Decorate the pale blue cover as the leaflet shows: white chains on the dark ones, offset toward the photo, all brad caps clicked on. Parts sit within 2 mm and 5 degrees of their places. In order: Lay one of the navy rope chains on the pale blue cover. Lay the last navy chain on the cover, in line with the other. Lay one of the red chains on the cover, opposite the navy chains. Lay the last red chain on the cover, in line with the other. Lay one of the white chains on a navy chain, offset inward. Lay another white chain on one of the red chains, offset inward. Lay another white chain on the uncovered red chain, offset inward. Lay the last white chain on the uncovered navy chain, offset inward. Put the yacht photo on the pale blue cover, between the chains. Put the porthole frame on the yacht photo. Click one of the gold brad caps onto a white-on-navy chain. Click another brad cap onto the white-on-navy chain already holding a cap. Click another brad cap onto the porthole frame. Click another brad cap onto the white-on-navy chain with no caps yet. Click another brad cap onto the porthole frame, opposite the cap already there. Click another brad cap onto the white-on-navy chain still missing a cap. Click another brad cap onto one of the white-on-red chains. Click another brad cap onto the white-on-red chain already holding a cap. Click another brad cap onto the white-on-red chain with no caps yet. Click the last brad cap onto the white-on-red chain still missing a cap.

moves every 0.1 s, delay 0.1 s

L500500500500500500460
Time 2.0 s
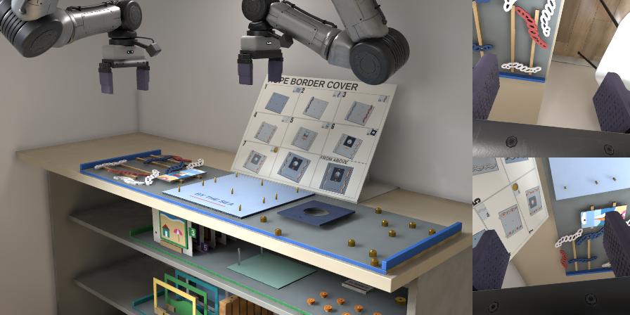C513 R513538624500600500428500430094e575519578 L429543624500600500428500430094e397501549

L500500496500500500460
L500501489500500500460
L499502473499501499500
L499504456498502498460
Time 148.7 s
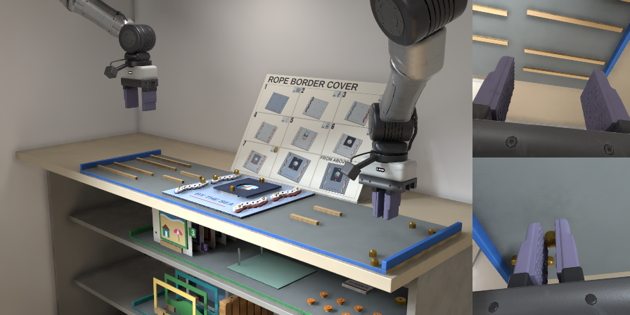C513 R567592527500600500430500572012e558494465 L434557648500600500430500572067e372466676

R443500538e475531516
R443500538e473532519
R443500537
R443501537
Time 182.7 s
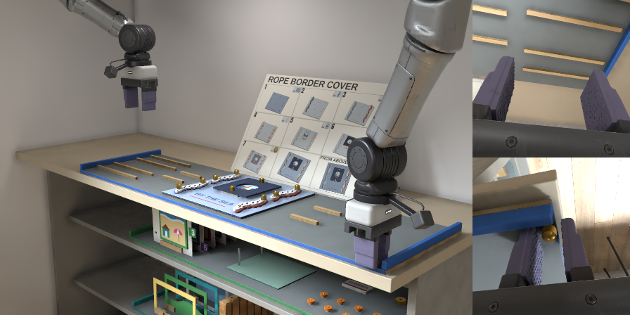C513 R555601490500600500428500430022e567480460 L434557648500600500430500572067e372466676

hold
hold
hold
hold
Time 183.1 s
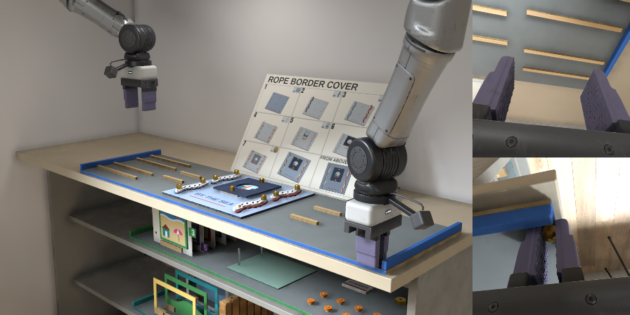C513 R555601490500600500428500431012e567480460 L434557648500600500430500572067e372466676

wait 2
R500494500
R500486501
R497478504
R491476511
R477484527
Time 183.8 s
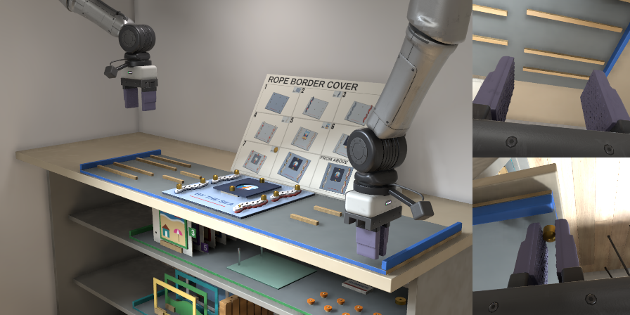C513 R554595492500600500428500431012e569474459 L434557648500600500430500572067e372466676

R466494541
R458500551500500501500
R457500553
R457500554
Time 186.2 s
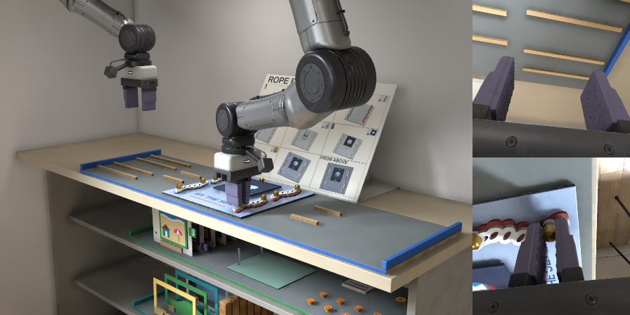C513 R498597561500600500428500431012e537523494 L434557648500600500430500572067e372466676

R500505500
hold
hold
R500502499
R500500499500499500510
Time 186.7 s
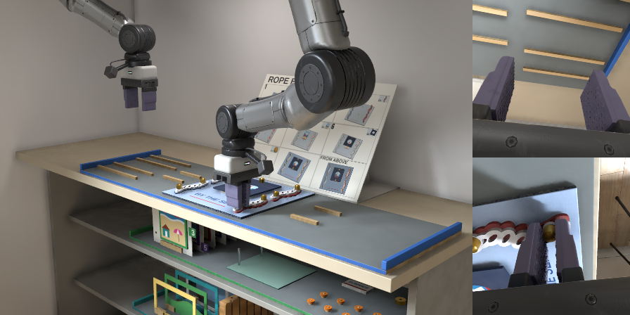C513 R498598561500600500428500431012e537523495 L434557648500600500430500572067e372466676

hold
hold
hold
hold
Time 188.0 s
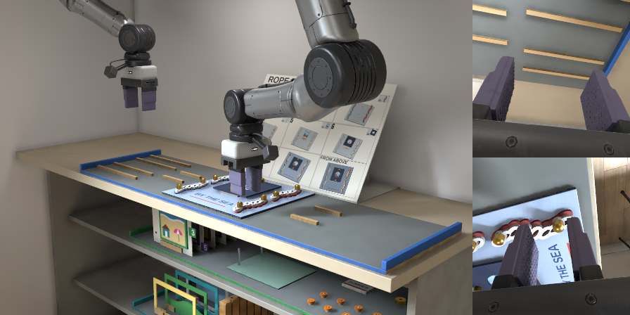C513 R504588558500600500420500440036e540521489 L434557648500600500430500572067e372466676

R547466472499529500540
R546466471500530500540
R545467472500530500535
R543469474500528499500
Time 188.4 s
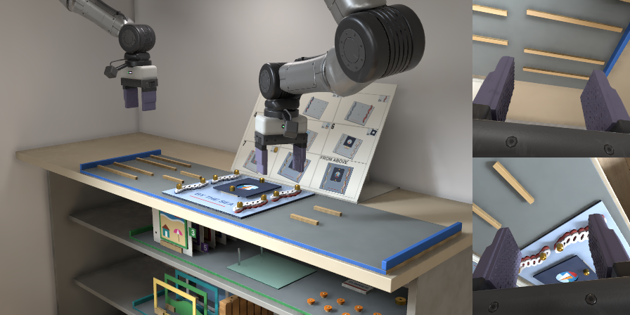C513 R522573546499600500403499477072e549508474 L434557648500600500430500572067e372466676

R532477481500520499500
R519486488500512500500
R507494495500506500500
hold
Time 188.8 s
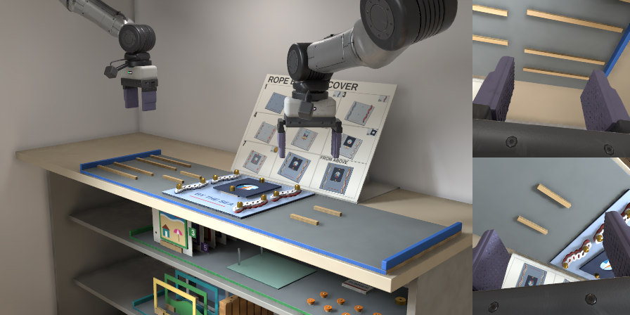C513 R533565539500600500400500502093e556496464 L434557648500600500430500572067e372466676

R500500500
hold
hold
hold
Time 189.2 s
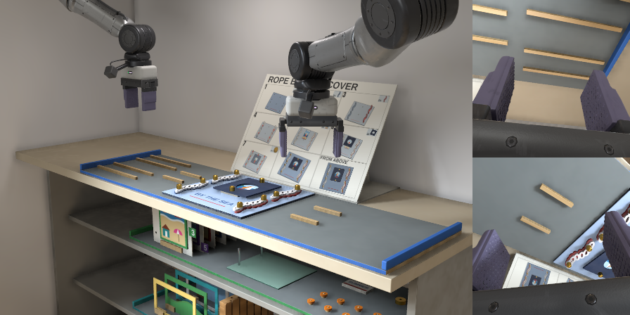C513 R534565539500600500400500503093e556495464 L434557648500600500430500572067e372466676

hold
hold
hold
hold
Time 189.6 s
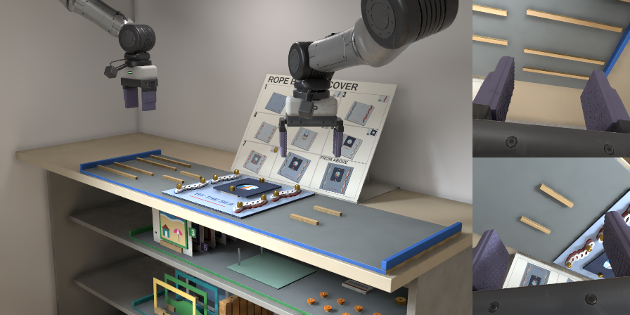C513 R534565539500600500400500503093e556495464 L434557648500600500430500572067e372466676

done
